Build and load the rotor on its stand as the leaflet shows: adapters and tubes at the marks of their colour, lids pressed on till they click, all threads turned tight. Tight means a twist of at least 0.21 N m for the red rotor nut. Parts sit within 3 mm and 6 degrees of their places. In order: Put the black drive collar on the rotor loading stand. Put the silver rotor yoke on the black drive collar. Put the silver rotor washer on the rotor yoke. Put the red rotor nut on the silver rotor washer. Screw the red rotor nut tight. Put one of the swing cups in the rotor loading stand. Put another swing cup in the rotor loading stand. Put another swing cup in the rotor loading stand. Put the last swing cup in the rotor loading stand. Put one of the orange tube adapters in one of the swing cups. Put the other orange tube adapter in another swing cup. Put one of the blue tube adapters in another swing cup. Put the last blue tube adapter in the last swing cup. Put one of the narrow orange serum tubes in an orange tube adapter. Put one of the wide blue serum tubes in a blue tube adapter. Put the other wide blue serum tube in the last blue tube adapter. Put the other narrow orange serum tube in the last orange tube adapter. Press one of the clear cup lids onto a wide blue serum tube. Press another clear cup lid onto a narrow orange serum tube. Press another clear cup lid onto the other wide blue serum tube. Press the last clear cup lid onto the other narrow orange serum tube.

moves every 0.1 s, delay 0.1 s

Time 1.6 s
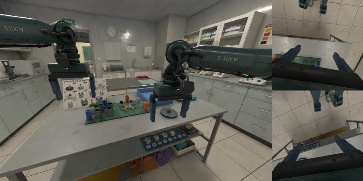C519 R525550318501600501402501479110e595508292 L440535330500600500402500480110e407493263 E488519

hold
R500497500 L500497500
R500490500e500491500 L500490500e500491500
R500482500e500482500 L500482500e500482500
R500477500e500478500 L500477500e500478500
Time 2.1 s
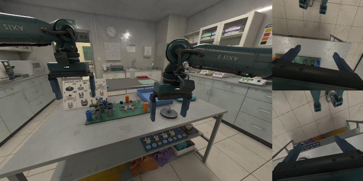C519 R525549318501600500402501480110e595507292 L440535330500600500402500480110e407493263 E488519

R500477500e500478500 L500477500e501478500
R500479500e500479500 L500480500e500479500
R500486500e501482500 L500486500e498482500
hold
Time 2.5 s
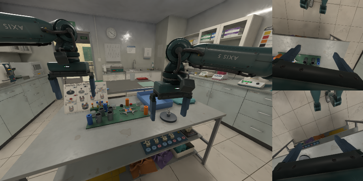C519 R525549318501600501402501479110e595508292 L440535330500600500402500480110e407494263 E488519

hold
hold
hold
hold
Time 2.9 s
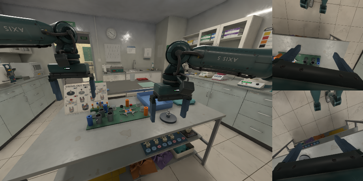C519 R525550318501600501402501480110e595508292 L440536330500600500402500480110e407493263 E488519

E504502
E523511
E554525
E589541
E615554
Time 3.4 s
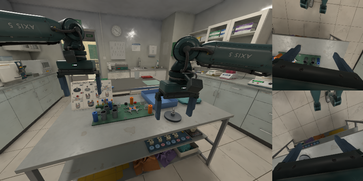C522 R533549315501600501401501488110e600507284 L448534334500600500401500488110e410492270 E493521

E627560
E621557
E600547
E565530
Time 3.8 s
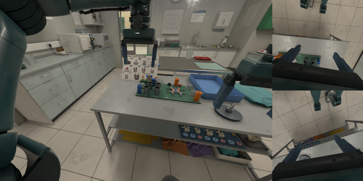C535 R572544288501600500407501537110e616501228 L507529345500600500407500537110e443487308 E522535

hold
hold
hold
hold
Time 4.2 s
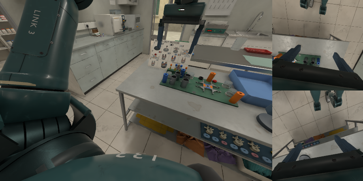C541 R583541272501600500417501556110e613498203 L533526341500600500418500557110e462484319 E535541

hold
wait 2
B503499495
B511498486
B520496474
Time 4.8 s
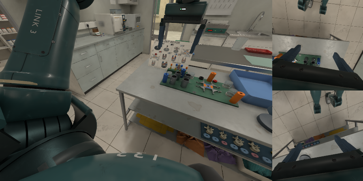C541 R584541271501600500418501557110e613498203 L533526341500600500418500557110e463484319 E535541

B529493463
B537491452
B544489442
B549487434
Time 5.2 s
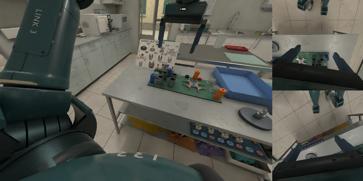C541 R584541271501600500418501557110e612498204 L533526341500600500418500557110e459484317 E535541

B553486429
B556484425
B557484423
B558484423
